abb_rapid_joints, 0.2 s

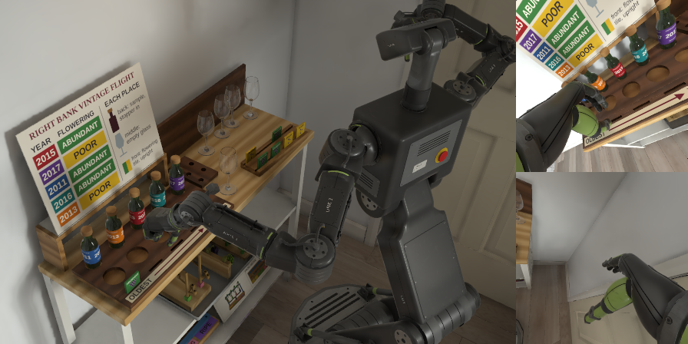R joints 103 78 -62 129 -96 104 -119, 363 -331 331, 0 0 -100, 96 -27 0, 96, tips 15 -12 123, 21 106 124, 4 106 125, -13 107 122, -28 104 102. L joints 107 133 -100 107 82 -54 -3, 221 642 126, 8 3 -100, -92 -39 -8, 22, tips 15 -29 124, 24 -65 125, 6 -65 125, -10 -40 65, -22 -39 59. Torso joints 431. Base. Camera -748 1101 1256, 60 -47 -65, -59 -81 4
T_ROB_R: MoveAbsJ [102.8,78.4,-61.5,129.4,-96.2,104.4,-118.7], vmax, fine, tool0;
T_ROB_R: g_MoveTo 96.0;
T_ROB_R: Set_thumb [15.0,-12.0,123.1];
T_ROB_R: Set_index [21.1,105.7,124.2];
T_ROB_R: Set_middle [4.0,106.3,125.3];
T_ROB_R: Set_ring [-12.5,106.7,121.6];
T_ROB_R: Set_little [-28.1,104.4,102.2];
T_ROB_L: MoveAbsJ [107.0,132.5,-100.4,106.8,81.5,-53.7,-2.6], vmax, fine, tool0;
T_ROB_L: g_MoveTo 21.6;
T_ROB_L: Set_thumb [14.9,-28.7,124.1];
T_ROB_L: Set_index [23.9,-65.3,125.3];
T_ROB_L: Set_middle [6.2,-65.3,125.3];
T_ROB_L: Set_ring [-10.0,-40.0,65.5];
T_ROB_L: Set_little [-21.8,-38.6,59.0];
Set_torso [431.1];
Set_base [0.0,0.0,0.0];

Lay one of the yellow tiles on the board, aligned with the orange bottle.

T_ROB_R: MoveAbsJ [102.9,78.3,-61.5,129.3,-96.1,104.4,-118.7], vmax, fine, tool0;
T_ROB_L: MoveAbsJ [106.0,132.2,-99.4,116.2,76.7,-55.7,7.9], vmax, fine, tool0;
T_ROB_L: g_MoveTo 21.4;
T_ROB_L: Set_thumb [15.0,-28.5,124.2];
T_ROB_L: Set_index [23.9,-65.4,125.2];
T_ROB_L: Set_middle [6.2,-65.4,125.2];
T_ROB_L: Set_ring [-10.0,-40.0,65.7];
T_ROB_L: Set_little [-21.4,-38.9,58.4];
Set_base [-0.1,0.1,0.0];
